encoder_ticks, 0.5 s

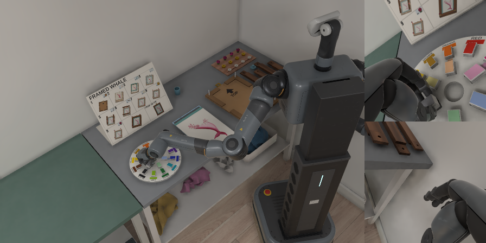R joints -43 21 -41 135 -42 -68 62, 292 -171 819, 1 1 -100, 92 -39 1, 96, tips 17 -13 122, 29 106 123, 6 107 125, -18 107 121. L joints -50 40 49 84 70 -45 -10, 66 792 841, 0 -1 -100, -66 -75 1, 15, tips 18 -31 123, 25 -63 124, 6 -62 124, -14 -43 57. Torso joints 689. Base. Camera -1047 619 2252, 69 -1 -72, -12 -99 -10
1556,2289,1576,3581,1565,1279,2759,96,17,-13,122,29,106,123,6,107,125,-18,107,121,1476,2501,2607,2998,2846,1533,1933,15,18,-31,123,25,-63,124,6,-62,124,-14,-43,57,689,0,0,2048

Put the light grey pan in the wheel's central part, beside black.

1556,2289,1576,3581,1564,1279,2759,96,17,-13,122,29,106,124,6,107,125,-18,107,121,1486,2500,2599,2985,2846,1541,1923,0,19,-46,119,24,-55,123,6,-55,122,-13,-43,57,689,0,0,2048
